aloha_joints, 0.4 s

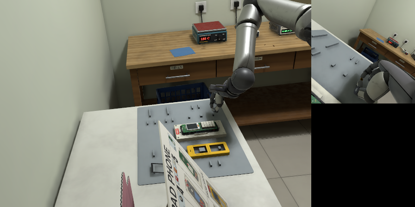R joints 144 76 -3 138 38 88 -5, 327 -352 850, 34 -6 -94, -17 -99 0, 4, tips 15 27 90, 15 49 92, 6 38 53, -8 34 48. Torso joints 778. Base. Camera 696 491 1418, -16 -85 -50, -97 24 -9
[2.518, 1.331, -0.060, 2.404, 0.660, 1.531, -0.084, 0.05, 0.015, 0.027, 0.090, 0.015, 0.049, 0.092, 0.006, 0.038, 0.053, -0.008, 0.034, 0.048, 0.778, 0.000, 0.000, 0.000]

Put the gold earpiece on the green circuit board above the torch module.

[2.215, 1.129, 0.347, 2.291, 0.879, 1.517, -0.034, 0.00, 0.015, 0.032, 0.088, 0.016, 0.044, 0.089, 0.006, 0.038, 0.053, -0.008, 0.036, 0.047, 0.779, 0.000, 0.000, 0.000]
